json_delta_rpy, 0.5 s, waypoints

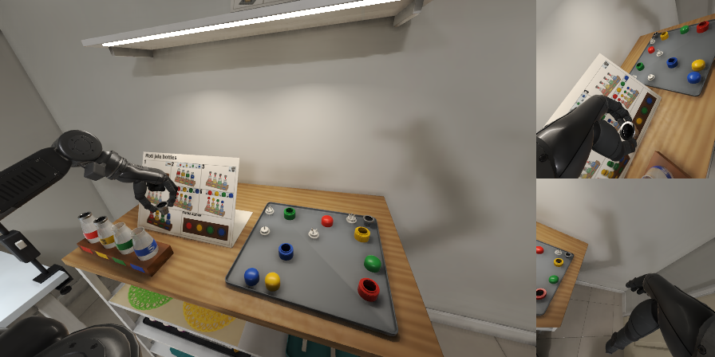R 447 -157 408, 0 0 -100, 100 0 0, 96, tips 15 -12 123, 21 106 124, 4 106 125, -13 107 122, -28 104 102. L 259 596 198, 0 0 -100, -98 19 0, 28, tips 15 -24 124, 24 -67 125, 6 -68 125, -10 -43 56, -22 -42 51. Base. Camera 122 61 510, 65 58 -49, 63 -77 -7

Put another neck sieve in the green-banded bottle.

{"right": {"position": {"x": -0.3, "y": 0.0, "z": 0.1}, "rotation": {"roll": 0.0, "pitch": 0.1, "yaw": 0.0}, "thumb": {"thumb_x": 0.0, "thumb_y": 0.1, "thumb_z": 0.0}}, "left": {"position": {"x": -84.2, "y": 96.4, "z": 20.5}, "rotation": {"roll": 0.1, "pitch": 0.3, "yaw": -2.3}, "grip": 0.14, "thumb": {"thumb_x": 1.3, "thumb_y": -13.9, "thumb_z": -3.0}, "index": {"index_x": -1.1, "index_y": 7.4, "index_z": -1.8}, "middle": {"middle_x": -0.1, "middle_y": 6.5, "middle_z": -2.0}, "ring": {"ring_x": -0.1, "ring_y": 0.6, "ring_z": 0.2}, "little": {"little_x": 0.6, "little_y": 0.9, "little_z": 0.8}}, "base": {"forward": 0.1, "left": 0.0, "turn_left": 0.0}}
